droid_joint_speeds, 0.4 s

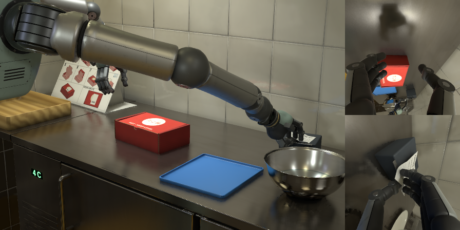R joints 69 51 -95 55 -11 -9 97, 812 -510 96, 81 -9 -58, 57 -5 82, 0, tips 0 -6 144, 23 4 145, 0 7 147, -23 5 145. L joints 100 27 -121 57 -54 31 -52, 721 219 170, 13 -30 -94, 99 -1 14, 72, tips 0 46 145, 23 -44 146, 0 -44 146, -23 -43 146. Torso joints 821. Base. Camera -647 -1257 632, 73 63 -28, 65 -76 0

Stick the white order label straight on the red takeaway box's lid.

[0.19, 0.16, -0.03, 0.26, -0.16, -0.09, 0.05, 1.00, 0.000, 0.000, 0.000, 0.000, 0.000, 0.000, 0.000, -0.003, -0.001, 0.000, 0.002, 0.003, 0.00, 0.00, 0.00, -0.01, 0.00, 0.01, 0.00, 0.43, 0.000, 0.000, 0.000, 0.000, 0.000, 0.000, 0.000, 0.000, 0.000, 0.000, 0.000, 0.000, -0.003, 0.000, 0.000, 0.000]
